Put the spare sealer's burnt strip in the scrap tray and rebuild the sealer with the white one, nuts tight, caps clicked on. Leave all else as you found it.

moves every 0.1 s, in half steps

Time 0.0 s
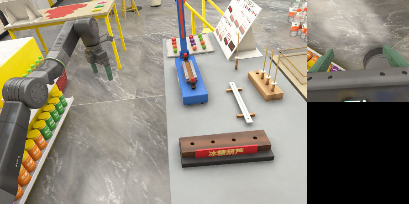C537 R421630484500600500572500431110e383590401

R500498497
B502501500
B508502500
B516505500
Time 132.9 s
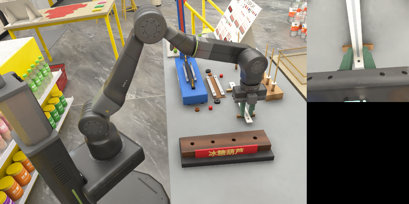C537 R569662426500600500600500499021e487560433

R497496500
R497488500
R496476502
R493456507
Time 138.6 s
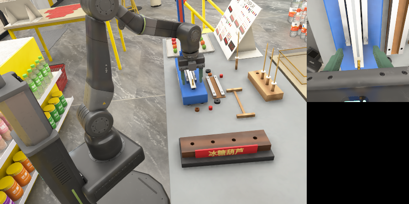C537 R522649475500600500600500503067e449542446

hold
hold
R500496500
R500486500
R506474500
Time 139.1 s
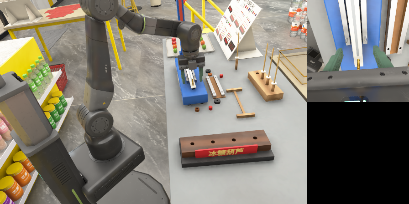C537 R523647475500600500600500503067e449542445

R536470503
R567476507
R590496509
R597516510
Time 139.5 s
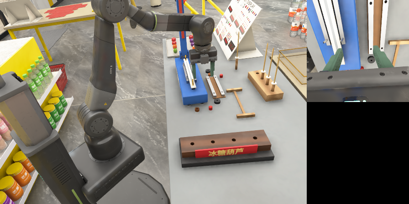C537 R538644477500600500600500503067e457545448

R585540508
R565556506
R536552503
R511538502
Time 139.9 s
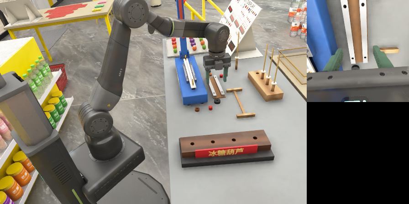C537 R551655478499600500600501503067e471554454

R499518499
R497506500
hold
hold
R499508499
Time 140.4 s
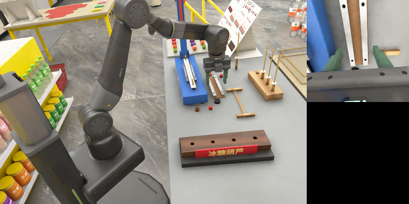C537 R550657478500600500600500503067e472554454

R499518499
R499528499
R497532500
R497530500
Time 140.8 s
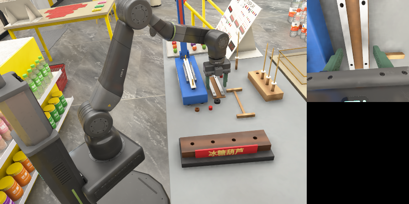C537 R550662478500600500600500503067e474556455

R499522499
hold
hold
R497498500
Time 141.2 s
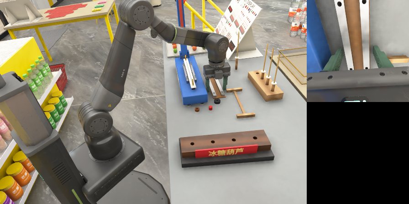C537 R550665478500600500600500503067e476557456

hold
R497498500500500500460
R497498500500500500460
R500498500501500499460
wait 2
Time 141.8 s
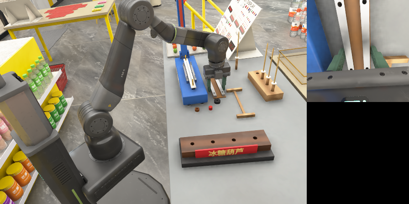C537 R551665478500600500600500503055e475557456

R497498500500500500460
R497496500500500500490
R497488500500500500490
R497474500500500500490
R496452502
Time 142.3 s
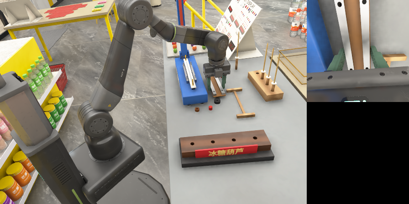C537 R550662478500600500600500503055e475556455

R490430505
R477414514
R463408526
R445420539
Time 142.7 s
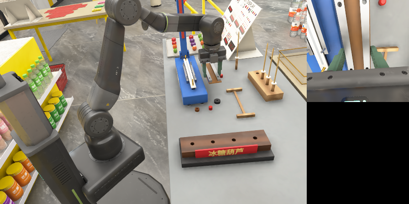C537 R546646481500600500600500503055e466550453

R431442545
R430468547
R440490542
R459506527
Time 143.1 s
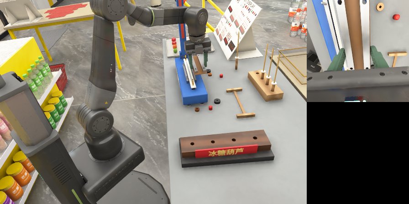C537 R531639492500600500600500503055e455546453

R478512512
R490508505
hold
hold
hold
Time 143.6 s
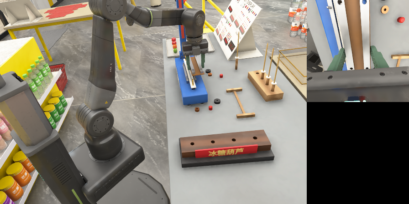C537 R529641493500600500600500503055e454545453

R489498498
R476498497
R466498499
R463498499500502500500
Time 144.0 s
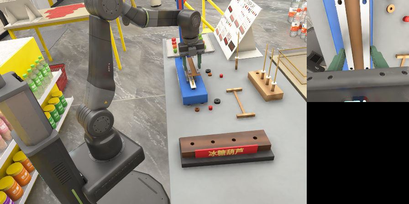C537 R524641493500600500600500502055e451544452

R476504500
R490508499
R499510499
R499510499
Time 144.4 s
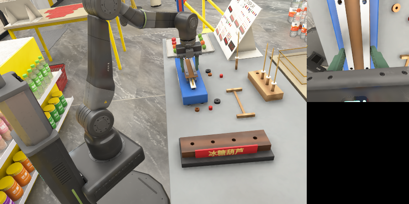C537 R522643493500600500600500502055e450544452

R499514499
R499518499
R499518499
R499512499
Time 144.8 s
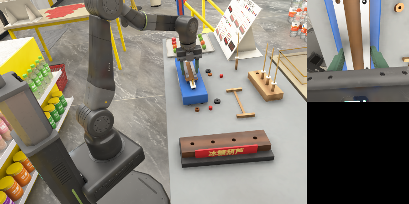C537 R522647493500600500600500502055e451544453

R499506499
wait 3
R499500499500500500512
hold
hold
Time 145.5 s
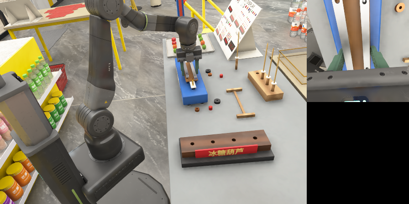C537 R522648493500600500600500502057e451544453

hold
hold
hold
R499490499
R499478499
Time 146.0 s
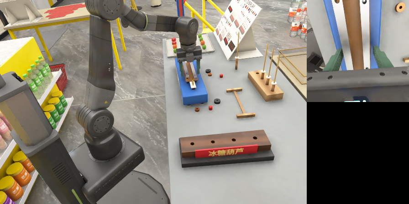C537 R522647493500600500600500502067e451544453

R494472500
R486474501
R480482501
R476494502
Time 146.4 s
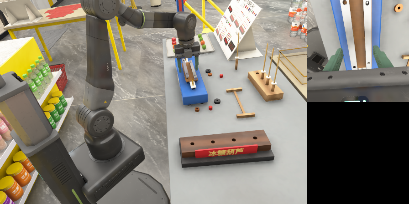C537 R520642493500600500600500502067e448543451

R479500502
hold
hold
hold
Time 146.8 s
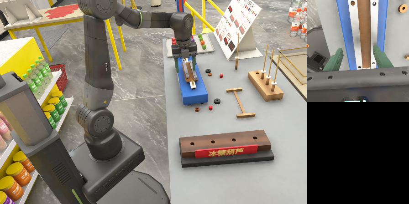C537 R517643493500600500600500502067e447542451

R499498499500498500460
R499498499500498500460
R499500499500500500460
R499500499
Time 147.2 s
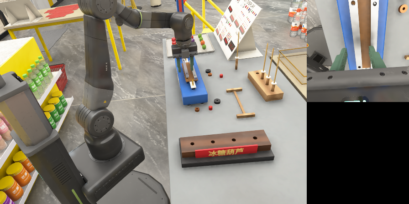C537 R517643493500600500600500503037e447542451

R499498499500500500460
R499498499500500500473
hold
hold
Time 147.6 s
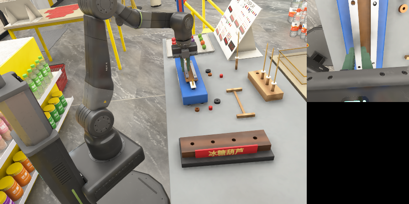C537 R517643493500600500600500502013e447542451

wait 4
R498496496
R498494496
R498498496
R499506499
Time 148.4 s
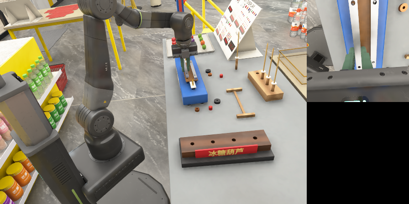C537 R517642493500600500600500502013e446542450

R499510499
R499512499
R499514499
R499514499
